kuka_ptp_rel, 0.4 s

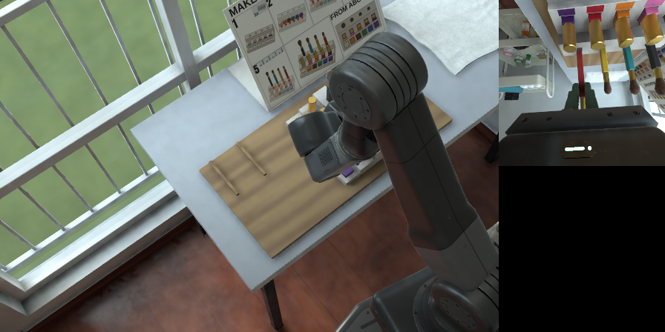R joints -18 45 113 -69 58 -27, 500 -64 155, 17 -77 -61, 98 22 0, 11. Torso joints 419. Base. Camera -56 379 1251, 46 -12 -88, -42 -90 -10

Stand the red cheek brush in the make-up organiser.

PTP_REL {A1 -0.03, A2 1.08, A3 0.17, A4 -1.15, A5 0.14, A6 1.71}
GRIP(0.0)
